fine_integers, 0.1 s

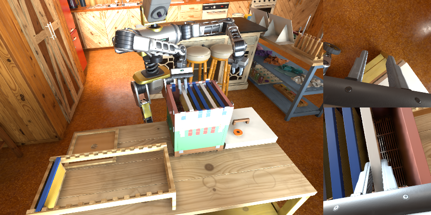R 440 -41 303, 54 -19 -82, -34 -94 0, 17. L 350 444 246, -12 33 -94, 94 35 1, 36. Base. Camera 1100 -482 821, -71 34 -62, 46 89 -4
44023,-4119,30342,28623,-4940,8943,1725,34980,44411,24552,-16138,-23322,-2996,3599,0,0,0

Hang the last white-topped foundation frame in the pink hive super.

44048,-4133,29761,28815,-4994,8586,3225,34951,44427,24555,-16140,-23327,-2998,3599,-5,-2,-1
